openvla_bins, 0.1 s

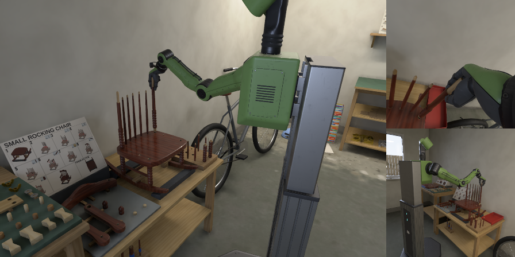R -224 -237 1526, -7 89 45, -55 -41 73, 4, tips 15 36 124, 24 63 126, 6 48 124, -11 42 57. Base. Camera 838, 3 -92 -39

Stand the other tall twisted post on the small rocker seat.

128 128 128 128 128 128 0 128 128 128 128 128 128 128 128 128 128 128 128 128 128 128
